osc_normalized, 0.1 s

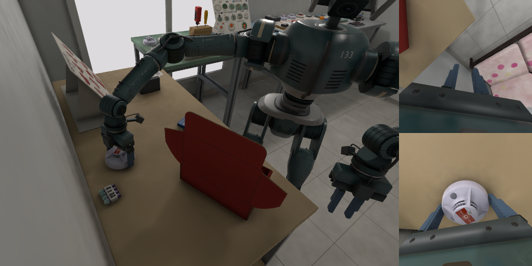R 497 -567 18, 7 -2 -100, 26 96 0, 100. L 501 122 122, 25 -1 -97, 1 100 -1, 31. Base. Camera 922 -158 620, -73 -21 -66, -34 94 8

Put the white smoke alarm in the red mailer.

[-0.008, 0.010, 0.117, 0.000, 0.000, 0.000, -0.73, 0.000, 0.000, 0.000, 0.000, 0.000, 0.000, 0.43, 0.000, 0.000, 0.000]
